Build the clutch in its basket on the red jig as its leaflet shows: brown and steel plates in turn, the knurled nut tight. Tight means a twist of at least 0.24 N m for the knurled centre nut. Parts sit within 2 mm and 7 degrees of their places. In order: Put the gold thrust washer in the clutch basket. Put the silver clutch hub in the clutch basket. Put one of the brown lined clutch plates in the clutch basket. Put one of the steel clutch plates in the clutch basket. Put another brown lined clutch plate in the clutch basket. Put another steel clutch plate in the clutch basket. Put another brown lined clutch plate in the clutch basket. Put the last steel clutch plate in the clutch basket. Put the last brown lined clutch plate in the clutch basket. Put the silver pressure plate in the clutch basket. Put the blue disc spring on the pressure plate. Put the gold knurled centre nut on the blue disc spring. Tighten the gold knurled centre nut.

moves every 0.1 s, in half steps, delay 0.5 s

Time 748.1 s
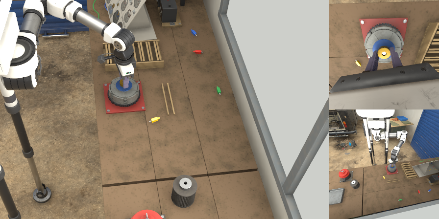C551 R480846564501600500485500599033e399780603

R500500500500436500500
R500500500500406500500e503504499
R500500500500388500500
R500500500500380500500
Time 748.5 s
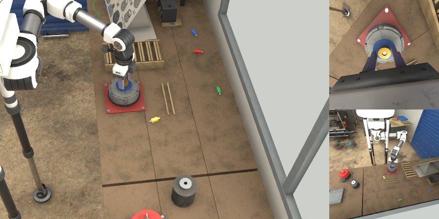C551 R480846564501600500534500594043e399780603

R500500500500378500500
R500500500498378499500
R500500500498378499500
R499500502499378502500e503506499
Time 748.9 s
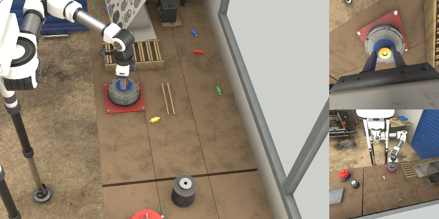C551 R480846564501600500484500599043e400780603

R500500500499378502500
R500500500500378500500
R500500500500378500500
R500498500500378500500
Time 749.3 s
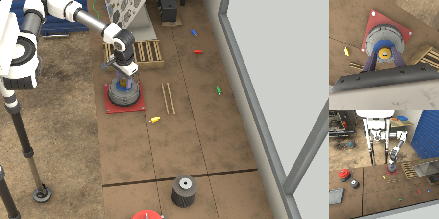C551 R480846564501600500413501550043e399779603

R500500500500378500500e497502501
R500500500500378500500
R500500500500378500500
R500498500500378500500e500504500
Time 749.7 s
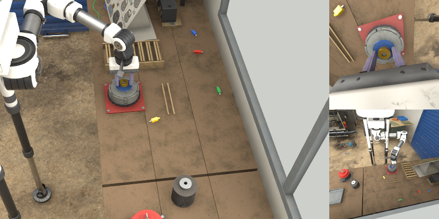C551 R480846564501600500403500475043e400780603

R500500500500378500500
R500502500500376500500
R500502500500378500500
R500500500500378500500
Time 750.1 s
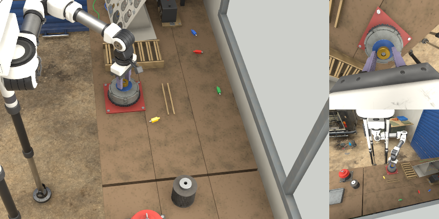C551 R480846564501600499458500409043e399780603

R500500500500378500500e500504500
R500500500500378500500
R500500500500378500500
R500500500500378500500
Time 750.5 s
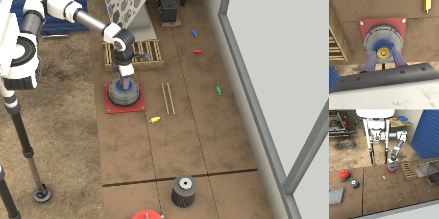C551 R480846564501600499554499416043e399780603

R500500500500380500500
R500500500500396500500
R500500500499416502478e503506499
R500500500499450502500
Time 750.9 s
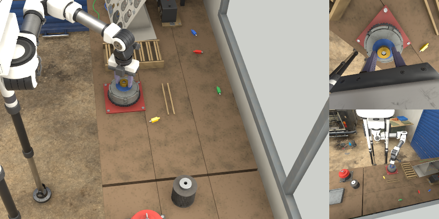C551 R480846564501600500599499488043e399780603

R500500500500482500500
hold
hold
hold
